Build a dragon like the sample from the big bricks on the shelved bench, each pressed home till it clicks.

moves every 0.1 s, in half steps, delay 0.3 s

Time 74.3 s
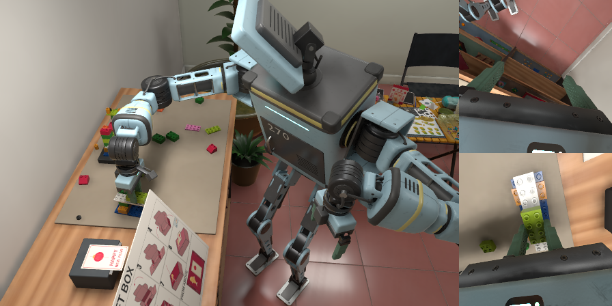C543 R422725436499600500478500402030e435672511 L561696378499600500527500404110e634658358

R500526500
R500538500
R500536500
R500532500
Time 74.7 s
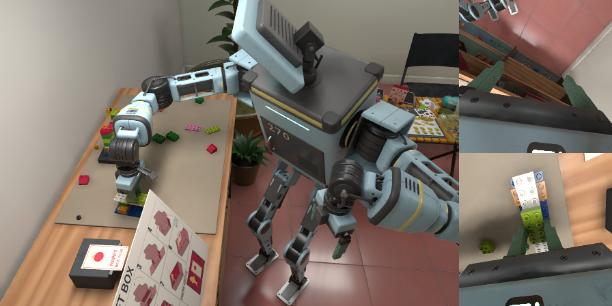C543 R422726436499600500478499402030e435673511 L562696378499600500527500404110e634658358

R500518500e500500502
R500506500
R500502500
hold
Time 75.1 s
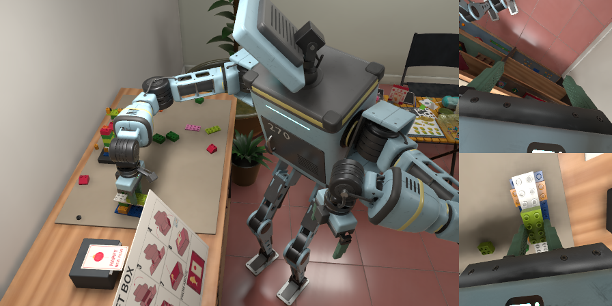C543 R422727436499600500478500402030e435673511 L562696378499600500527500404110e634658358

hold
hold
R500502500500500500510
R500502500500500500509
